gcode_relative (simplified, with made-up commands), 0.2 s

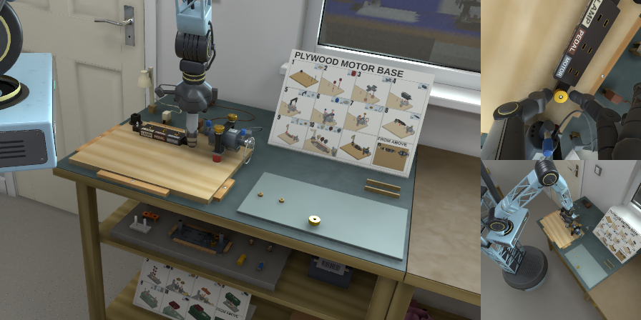R 520 374 41, 5 15 -99, 29 95 16, 29, tips 0 -27 176, 30 124 157, 0 25 178, -30 124 157. Base. Camera 207 -774 615, 33 81 -48, 94 -33 8

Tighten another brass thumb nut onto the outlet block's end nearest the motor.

G91 G1 X0.0 Y0.0 Z0.0 A0.0 B0.0 C0.0 S22.4
M100 (thumb) 0.0 4.9 -0.1
M100 (middle) 0.0 -4.0 0.2
